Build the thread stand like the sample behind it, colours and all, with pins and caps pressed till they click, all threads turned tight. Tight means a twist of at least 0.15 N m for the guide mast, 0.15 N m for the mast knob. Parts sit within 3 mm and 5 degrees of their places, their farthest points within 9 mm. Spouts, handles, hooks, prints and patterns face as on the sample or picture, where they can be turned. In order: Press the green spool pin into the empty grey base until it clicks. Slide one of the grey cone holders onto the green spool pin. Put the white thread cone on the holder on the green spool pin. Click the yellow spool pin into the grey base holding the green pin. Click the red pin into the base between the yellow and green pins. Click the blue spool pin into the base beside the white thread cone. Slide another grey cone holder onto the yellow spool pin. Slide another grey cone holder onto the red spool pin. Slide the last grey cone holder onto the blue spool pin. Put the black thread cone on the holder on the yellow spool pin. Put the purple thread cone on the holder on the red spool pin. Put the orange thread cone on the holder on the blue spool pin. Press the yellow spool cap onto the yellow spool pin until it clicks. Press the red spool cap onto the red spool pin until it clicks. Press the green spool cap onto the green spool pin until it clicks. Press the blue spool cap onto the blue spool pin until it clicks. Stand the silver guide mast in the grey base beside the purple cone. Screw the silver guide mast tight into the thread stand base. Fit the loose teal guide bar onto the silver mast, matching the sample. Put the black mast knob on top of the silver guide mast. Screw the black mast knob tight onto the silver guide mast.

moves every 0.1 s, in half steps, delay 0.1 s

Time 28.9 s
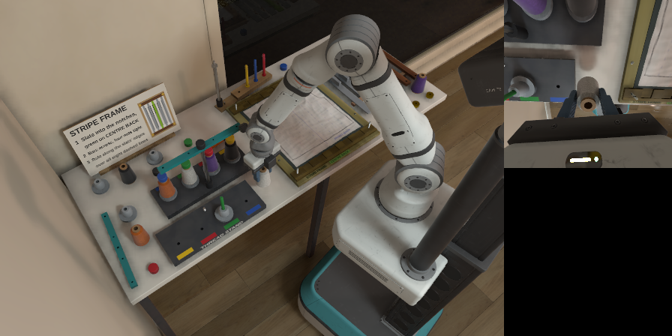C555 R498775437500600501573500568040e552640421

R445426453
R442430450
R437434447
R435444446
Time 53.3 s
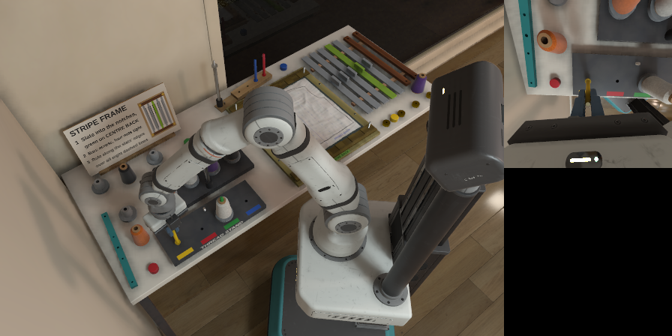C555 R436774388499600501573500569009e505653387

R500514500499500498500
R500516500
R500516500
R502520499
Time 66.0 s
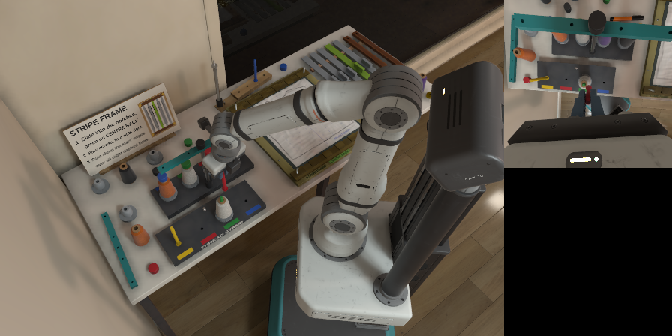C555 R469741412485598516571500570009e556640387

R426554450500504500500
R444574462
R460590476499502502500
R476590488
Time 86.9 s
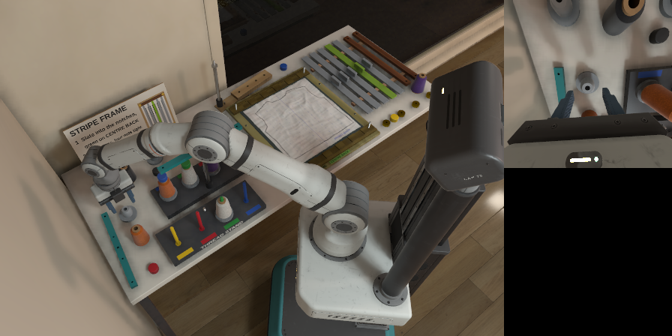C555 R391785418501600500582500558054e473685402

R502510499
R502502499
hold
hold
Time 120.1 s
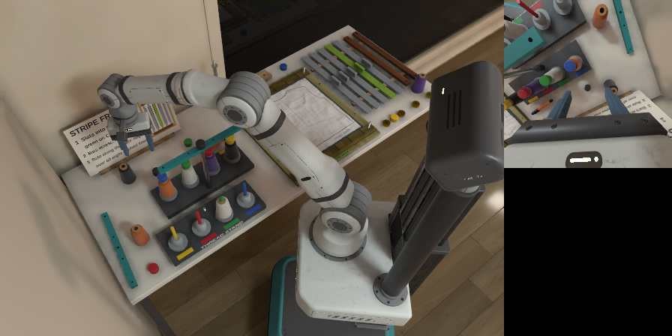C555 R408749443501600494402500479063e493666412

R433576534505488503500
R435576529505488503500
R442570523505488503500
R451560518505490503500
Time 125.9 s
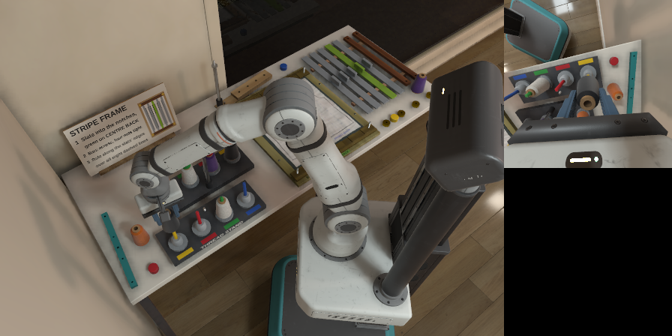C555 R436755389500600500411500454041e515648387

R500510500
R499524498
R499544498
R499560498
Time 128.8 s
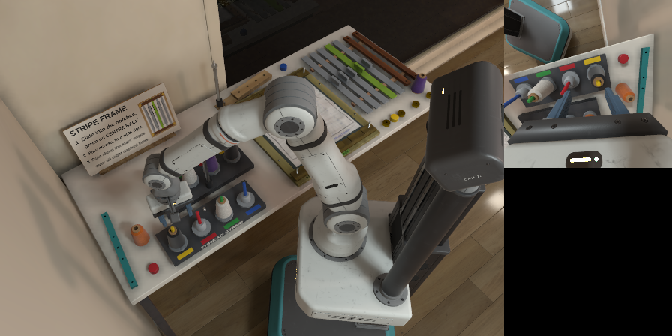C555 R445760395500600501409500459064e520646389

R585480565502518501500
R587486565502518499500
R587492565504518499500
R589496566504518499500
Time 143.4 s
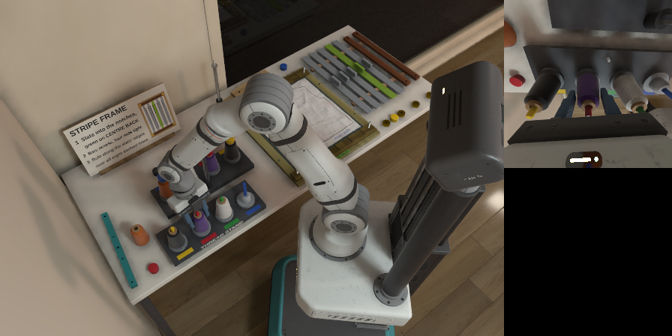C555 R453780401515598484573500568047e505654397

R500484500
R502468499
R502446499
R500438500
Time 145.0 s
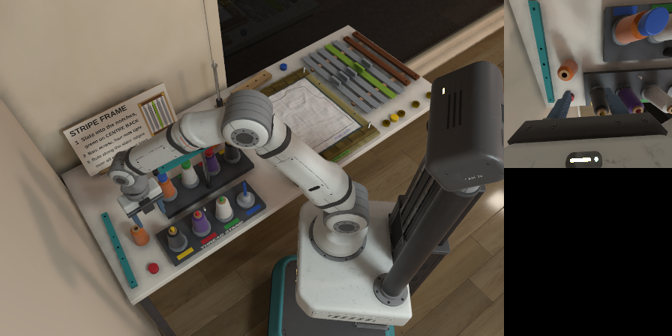C555 R418770397504600496580499560064e494661392

R453520495505504505500
R472514497
R487516499
R498516501501500502500
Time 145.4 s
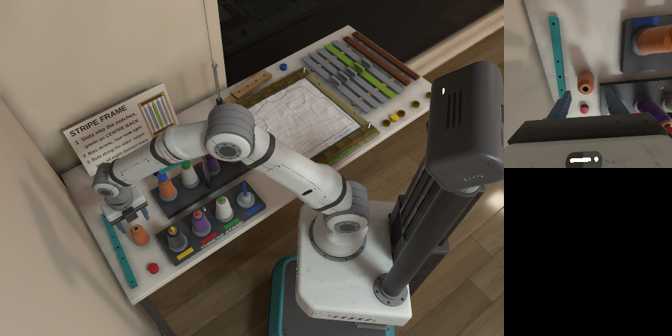C555 R407775395501600500582499558064e486668391

hold
hold
hold
hold
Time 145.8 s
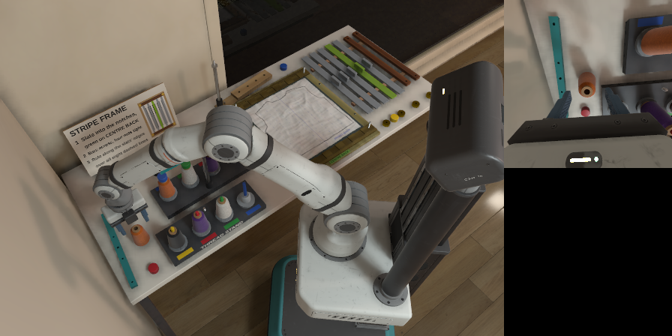C555 R406777395500600500582500558064e485669391

R499508498
R499516496
R499528496
R499534498
R500538500
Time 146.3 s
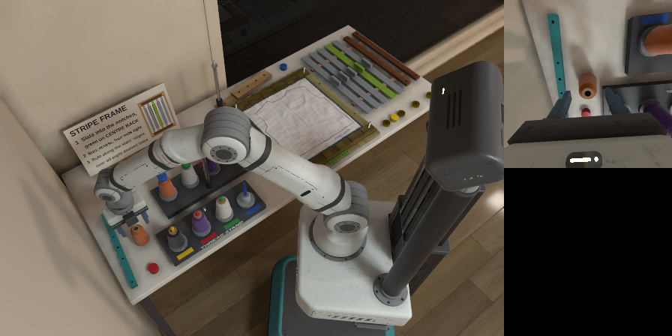C555 R406781395500600500582500558064e483670391

R500536500
R500526500
R502516499
R500506500
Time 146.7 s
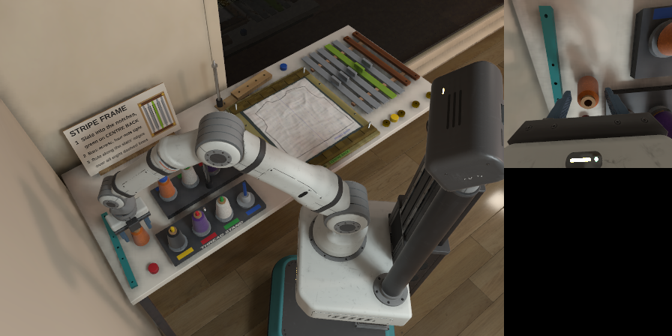C555 R406788395500600500582500558064e480674391

R500502500
hold
R500500500500500500460
R500498500500500500460
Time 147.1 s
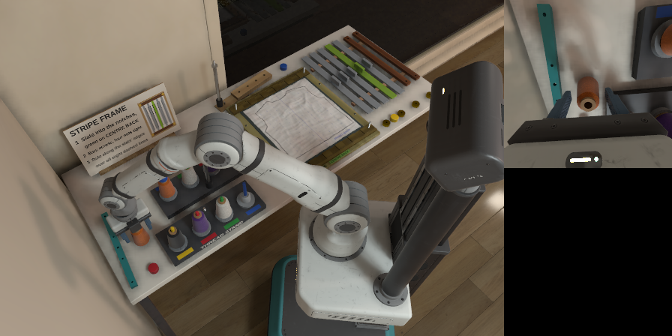C555 R406789395500600500582500558064e480674391

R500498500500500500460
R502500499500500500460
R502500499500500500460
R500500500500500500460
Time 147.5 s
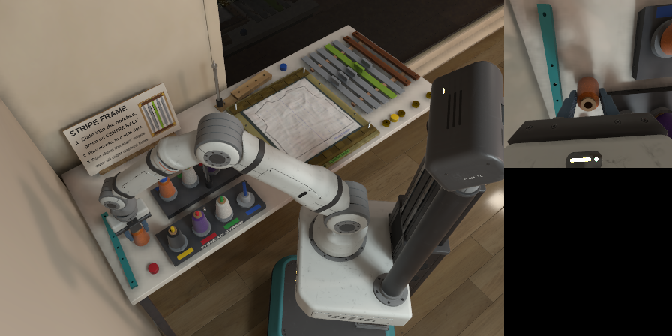C555 R406789395500600500582500558042e480674391

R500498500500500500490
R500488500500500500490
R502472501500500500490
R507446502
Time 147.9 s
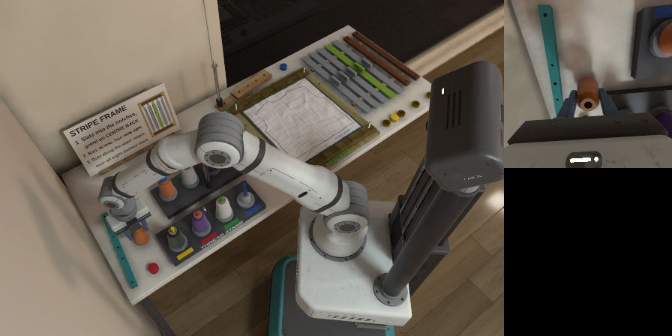C555 R406786395500600500582500558041e481673391

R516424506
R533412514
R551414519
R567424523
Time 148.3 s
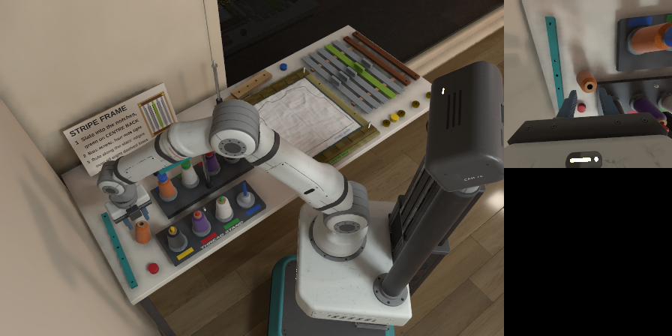C555 R413769397500600500582500558035e493662391

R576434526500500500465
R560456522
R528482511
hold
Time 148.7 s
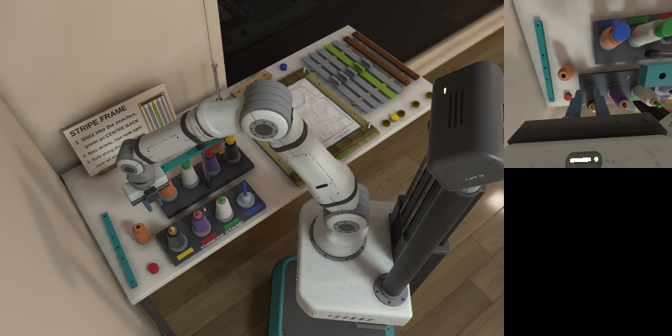C555 R425759402499600500582501558012e505653393

hold
hold
R495508495500500500540
R484520488500500500540
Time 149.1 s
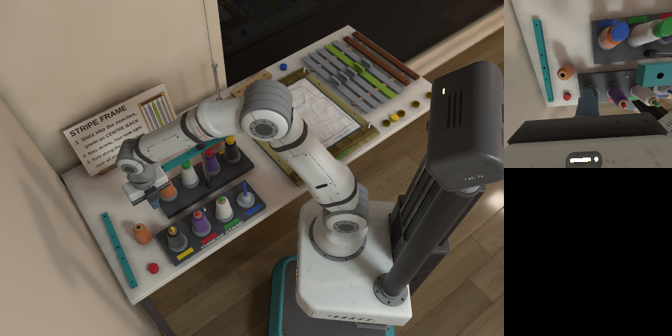C555 R424760401500600500582500558000e504654392

R467536480500500500540
R452548476500500500540
R443552481500500500540
R444546487500500500540
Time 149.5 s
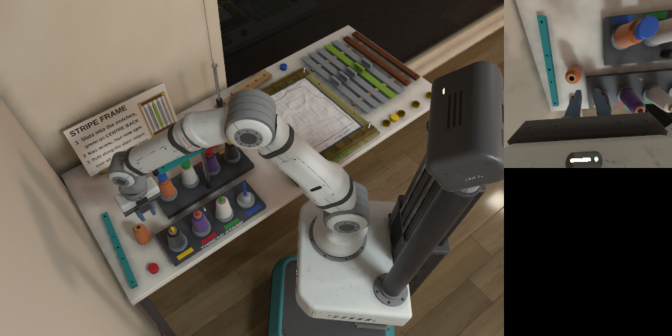C555 R416768397500600500582500558028e497659391

R459536493
R474526497
R489520499
R498518499
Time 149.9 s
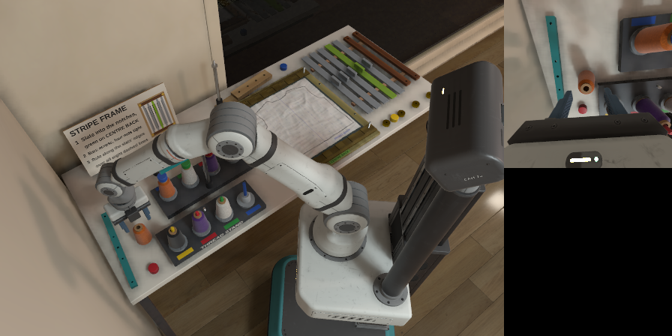C555 R408775396500600500582500558063e487667391

R500510500
hold
hold
hold
R498514501
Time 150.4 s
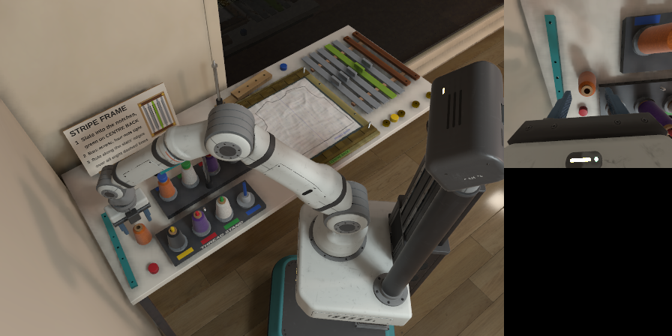C555 R408777396500600500582500558063e486668391

R498528499
R498540499
R499544498
R500540500
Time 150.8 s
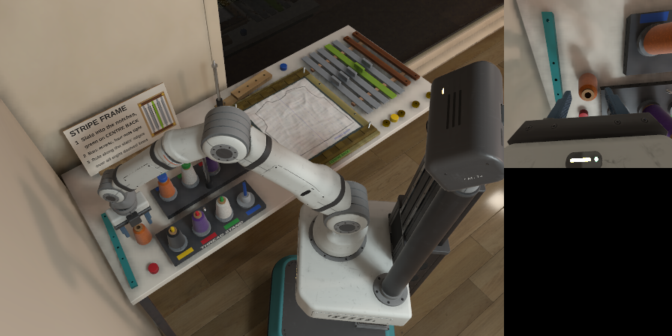C555 R408784396500600500582500558063e482671391

R500528500
R500512500
hold
hold
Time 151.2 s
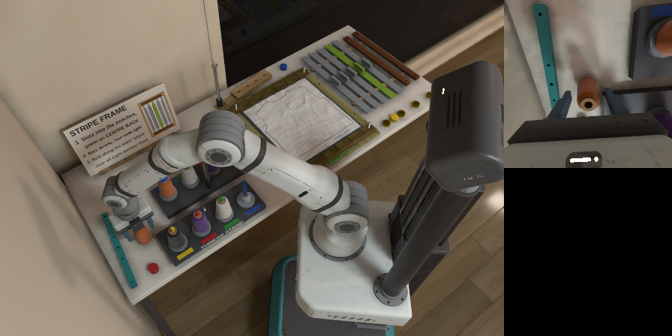C555 R408789396500600500582500558063e481673391

R502500499500500500460
R502500499500500500460
R500498500500500500460
R500498500500500500460
R500500500500500500460
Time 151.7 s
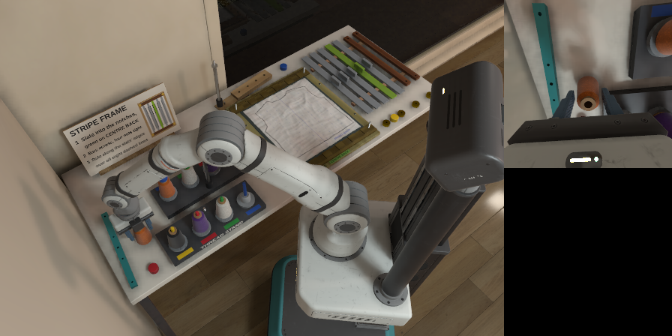C555 R408789395500600500582500558042e481673391

R500500500500500500460
R500500500500500500490
R500500500500500500490
R501494502500500500490
R501482502
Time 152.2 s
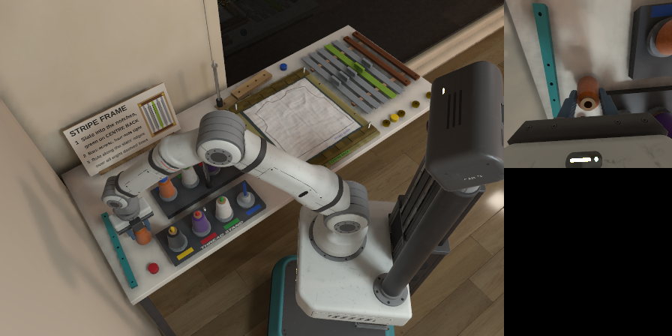C555 R408789396500600500582500558041e481673391

R502460501
R507434502
R519416507
R535410513
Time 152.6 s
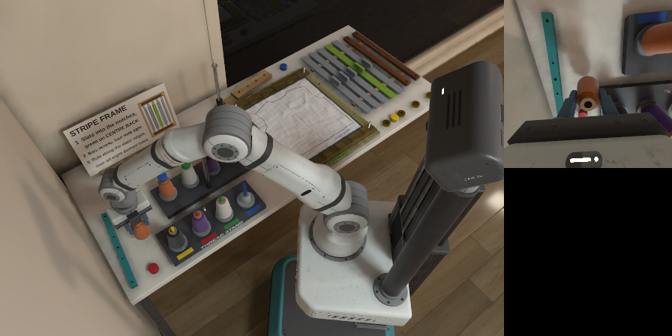C555 R409776396500600500582500558041e487666391

R553414518
R569424522
R580438527
R588452533
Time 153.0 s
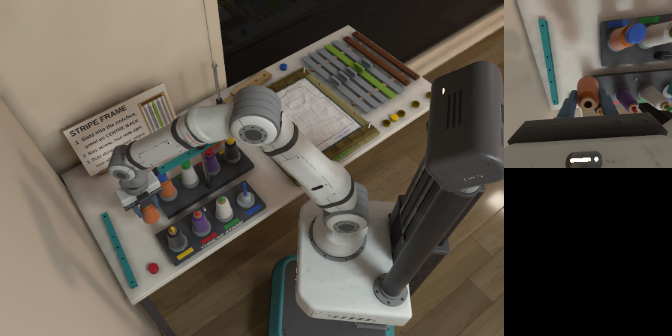C555 R421761400500600500582500558041e499657392

R593460534
R595466534
R595472534
R597478535
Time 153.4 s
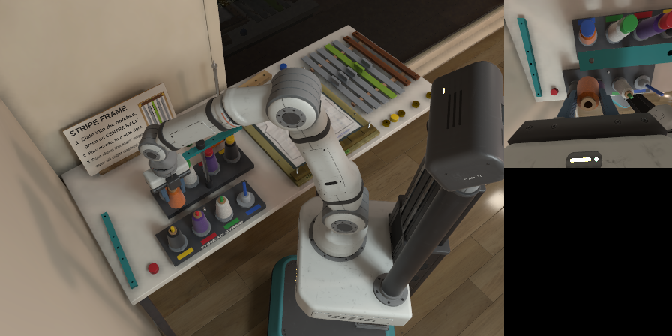C555 R444752409500600500582501558041e523645393

R598482537
R598486537
R600494536
R600502536
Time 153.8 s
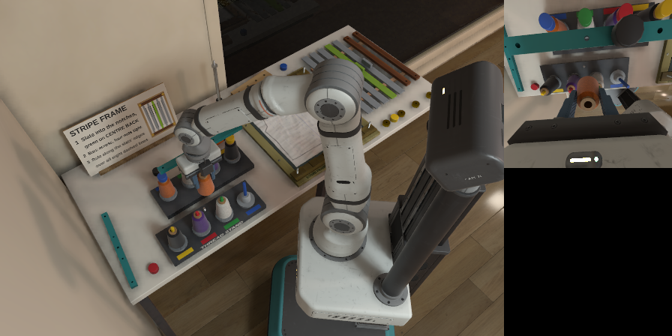C555 R463749416500600500582501558041e536642392

R593508534
R583514531
R565516525
R549516517
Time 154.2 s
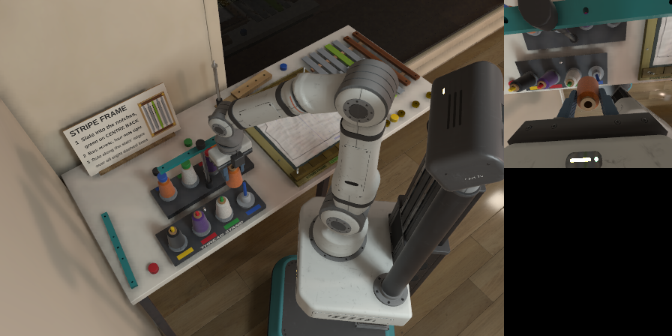C555 R484751423500600500582500558041e552640389

R528516511
R512516505
R502514501
hold
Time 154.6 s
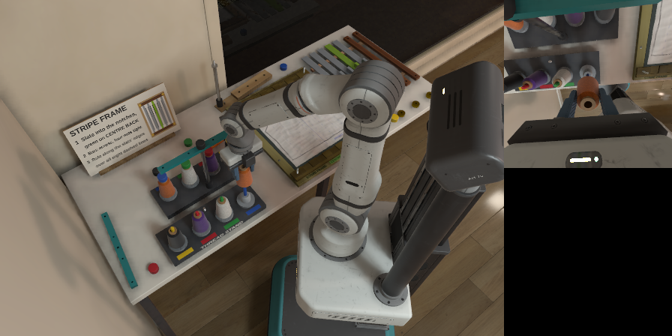C555 R487755425500600500582500558041e552640389

hold
hold
R499510502
R497524505
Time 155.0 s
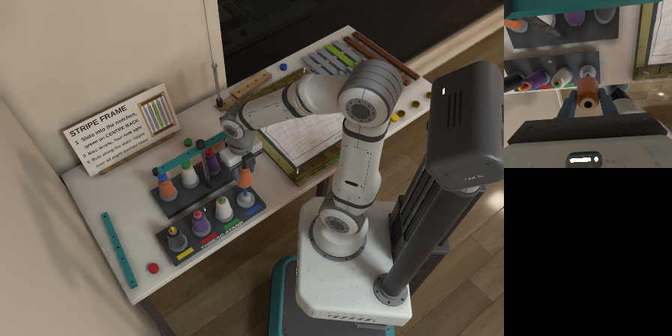C555 R487756425500600500582500558041e551640389

R499542504
R500558500
R500570500
R500572500
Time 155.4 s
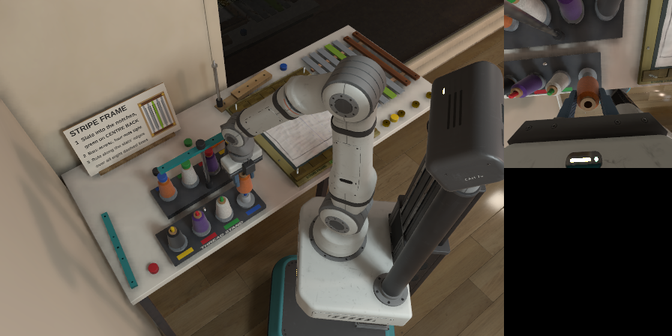C555 R487768425500600500582500558041e542641394

R500562500
R500548500
R500530500
R500518500
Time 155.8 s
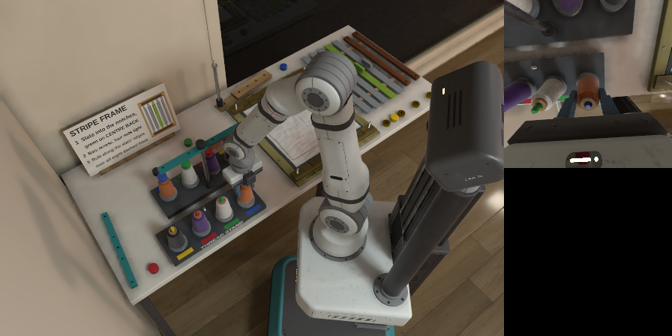C555 R487779426500600500582500558041e532643400

R502508499
R500502500
hold
hold
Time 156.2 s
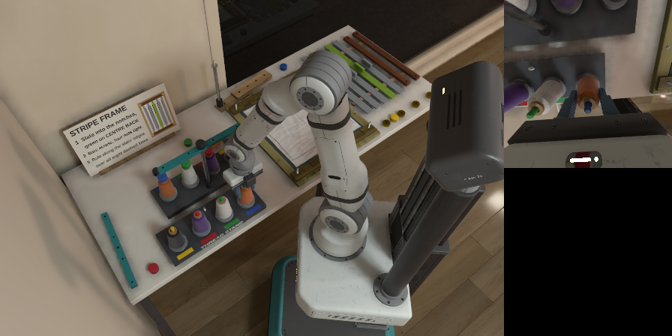C555 R487780425500600500582500558041e531644400

R500500500500500500510
R500500500500500500506
hold
hold
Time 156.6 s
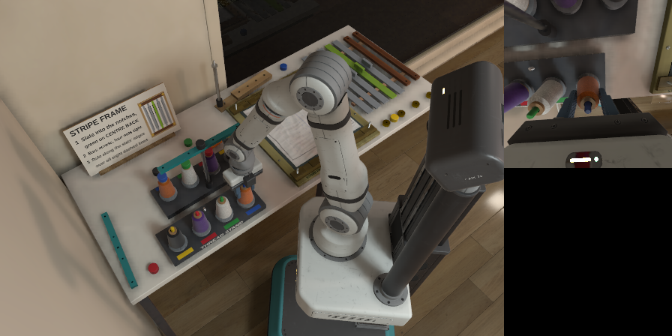C555 R487781425500600500582500558046e531644401

hold
hold
R500492500500500500507
R500480500
R500462500
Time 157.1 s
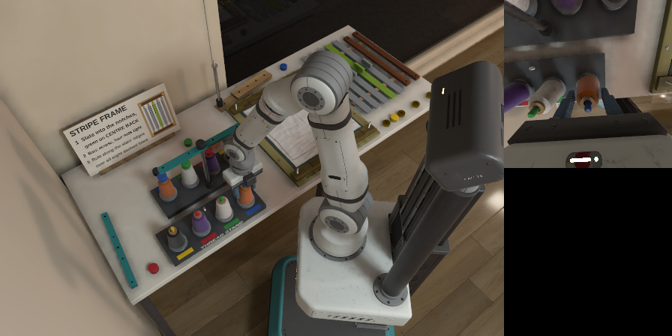C555 R487779425500600500582500558053e532643400

R502444499
R500438500500500500496
R500448500
R506462507500502500500
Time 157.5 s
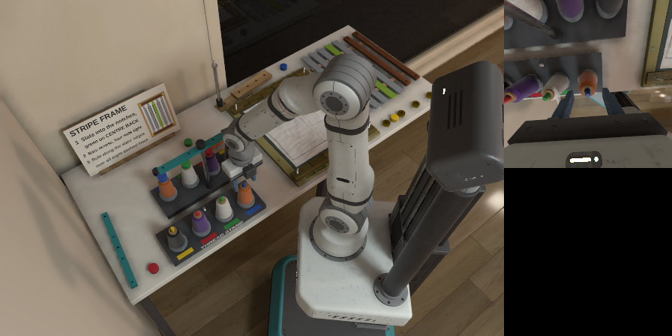C555 R487768425500600500582500558054e541641395

R515470517500504500500
R533472534500510500500
R552474552500516500500
R566478565500520500500
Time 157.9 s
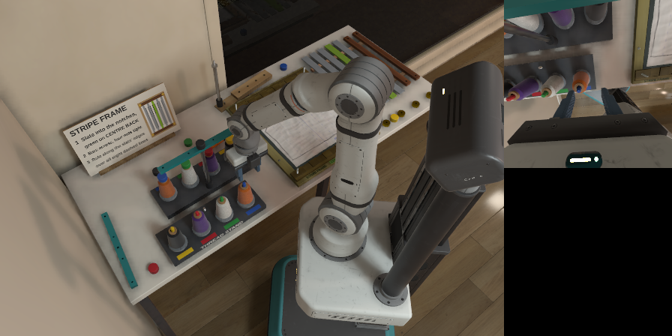C555 R494760433500600500586500552050e550640391

R574486571500520500500
R579494573499522498500
R581502573501522498500
R582508570501522498500
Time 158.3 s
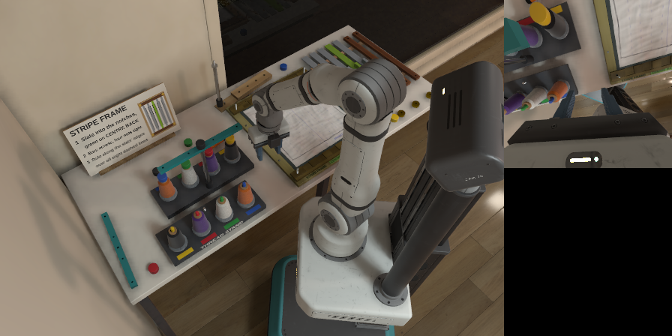C555 R511758448499600500593501537050e553640390

R582512568502522499500
R584514568502522499500
R585516567501522498500
R585520565499522498500
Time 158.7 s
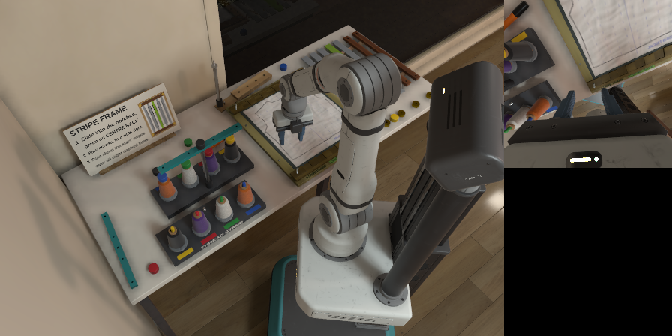C555 R529761463499600500598501521050e552640397

R584522564499522498500
R586524563501522498500
R590524560502522499500
R589526558502522499500
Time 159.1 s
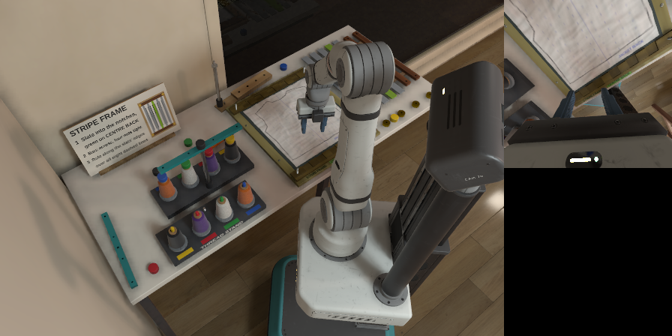C555 R548766476499600500600501505050e554642410

R589526556501522498500
R590528556501522498500
R592528553499522498500
R591530551499522498500
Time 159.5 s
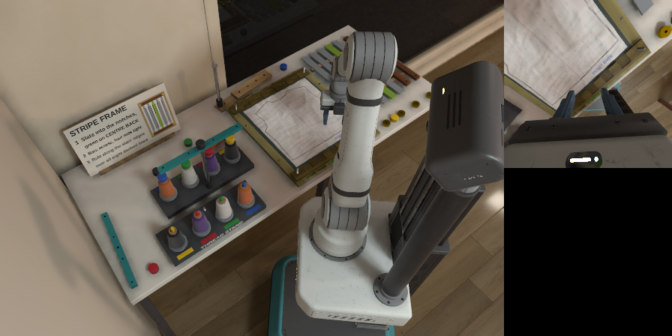C555 R565771487499600500600501490050e558645420

R591530549502522499500
R593530549502522499500
R594532546499522498500
R594532546499522498500
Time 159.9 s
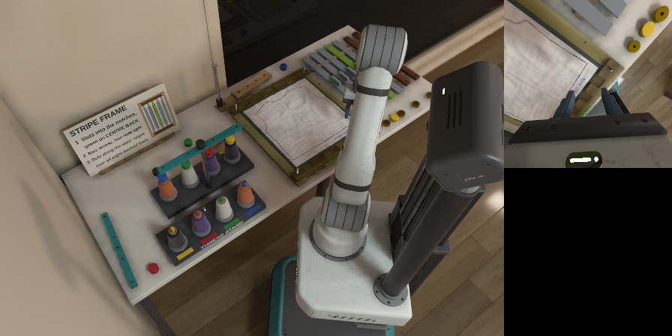C555 R588778498499600500596501472050e570653436

R595532544501522498500
R596532539502520499500
R594532540500520500500
R589530537499520498500
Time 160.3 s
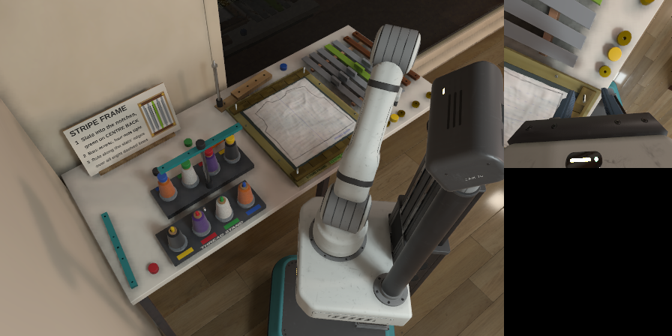C555 R609785507499600500590501457050e581663445

R579528530501518498500
R562522522502514499500
R544516517500510500500
R526516509
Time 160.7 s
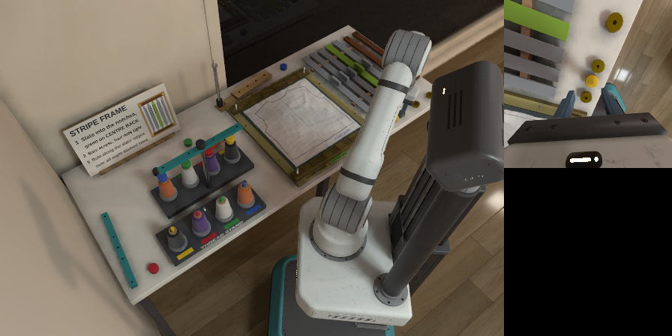C555 R623790513499600500585501447050e590671451

R509518504501502498500
R502514499
R498506501
hold
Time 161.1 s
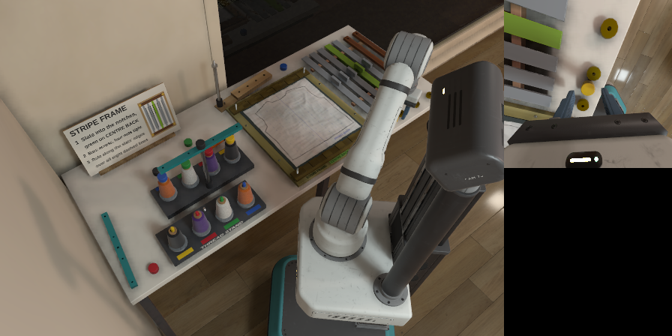C555 R624793513500600500585500447050e591672452

hold
hold
R500506500
R502514501
R502522501
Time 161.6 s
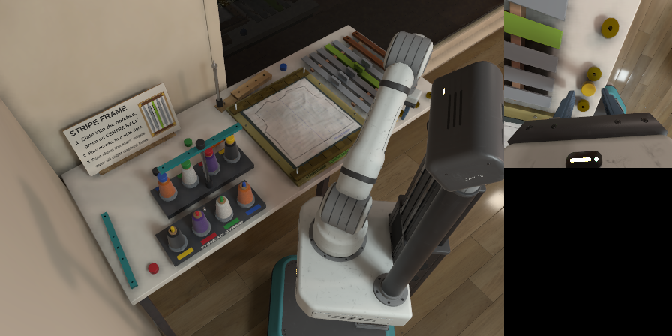C555 R624794513500600500585500447050e591673453

R502524501
R501520502
R500514500
hold
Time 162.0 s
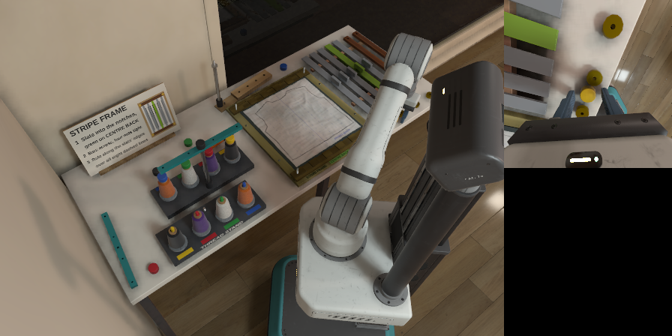C555 R625799514500600500585500447050e592676454

hold
R500500500500500500460
R500500500500500500460
R500500500500500500460
R500498500500500500460
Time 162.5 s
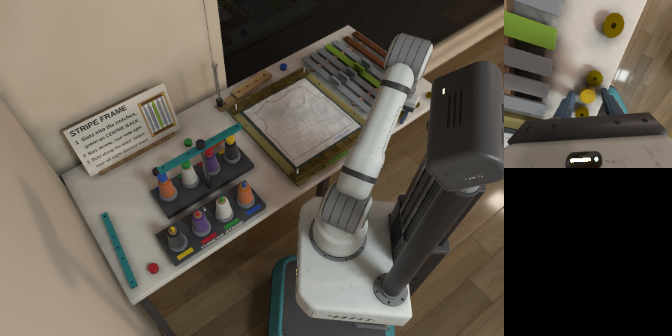C555 R625799513500600500585500447041e592676454

R500498500500500500463
hold
R500498500
R498488501
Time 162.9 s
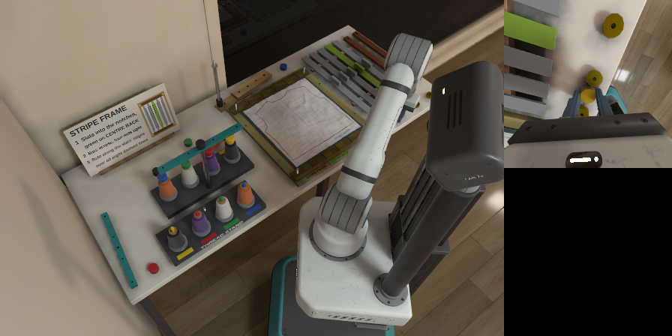C555 R625799513500600500585500447028e592676454

R496474499
R482454488500498500500
R466440476498494501500
R446438463500490500500
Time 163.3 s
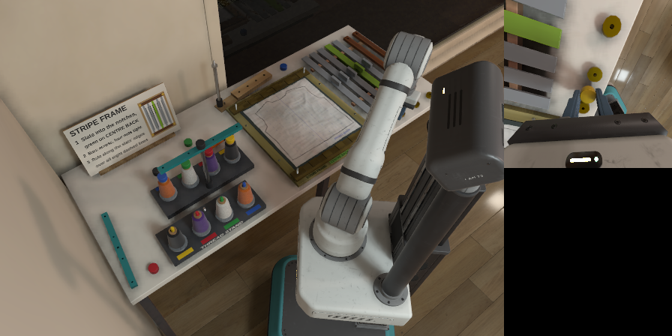C555 R622791512500600500585500448028e588669449

R429446454500488500500
R418456446498488501500
R416464445498488501500
R413470443499486502500
